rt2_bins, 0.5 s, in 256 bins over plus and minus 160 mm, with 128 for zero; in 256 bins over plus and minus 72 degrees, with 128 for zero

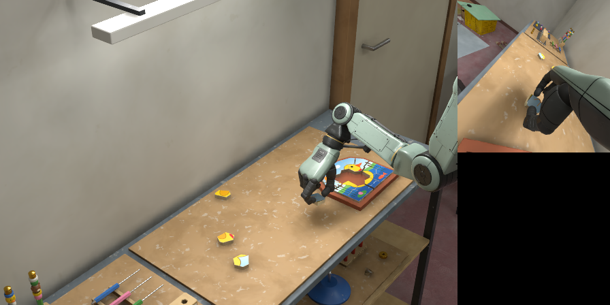R 508 5 60, 0 1 -100, 15 99 1, 17, tips 23 31 129, 23 80 131, 8 54 76, -14 51 68. Base. Camera -359 1302 1227, 58 -61 -54, -74 -68 -2

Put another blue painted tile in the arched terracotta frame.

0 144 28 125 128 128 133 252 128 128 128 128 128 128 128 128 128 128 128 128 128 128 128
